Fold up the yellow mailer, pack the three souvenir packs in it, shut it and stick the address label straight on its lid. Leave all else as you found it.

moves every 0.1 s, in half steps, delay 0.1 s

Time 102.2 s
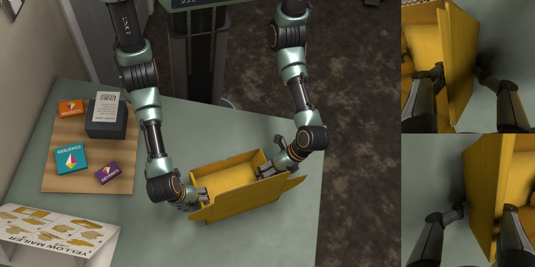C564 R500811344537592511588461527002t500498639i512517645m488518646e461735412 L556809364460590486586543529025t500515643i512473646m488473646e565738448

Lt500494498i500510498m500514497
Lt500493498i500510498m500514497
Lt500492498i500510498m500514497
Lt500491497i500510497m500514496
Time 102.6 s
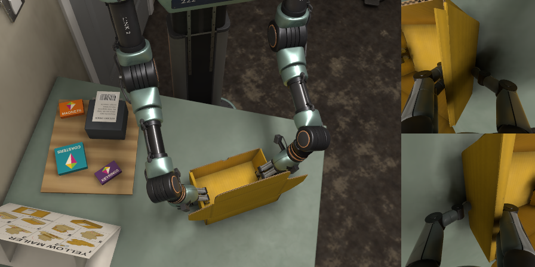C564 R500811344537592511588461527002t500498639i512517645m488518646e461735412 L556809364460591486586542529019t500513643i512477646m488477646e565738448

Lt500490496i500511497m500515496
L501500503t500489496i500512497m500515496
Lt500488495m500516495
Lt500488495i500511497m500515496
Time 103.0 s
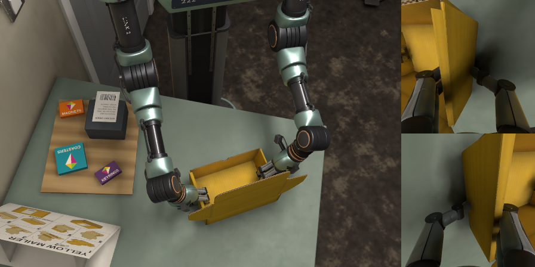C564 R500811344537592511588461527002t500498639i512517645m488518646e461735412 L557809364460591486586542529012t500510642i512481645m488482645e566738448

Lt500487494i500511496m500515495
Lt500486494
Lt500485493i500511496m500515494
Lt500485493i500512496m500516494
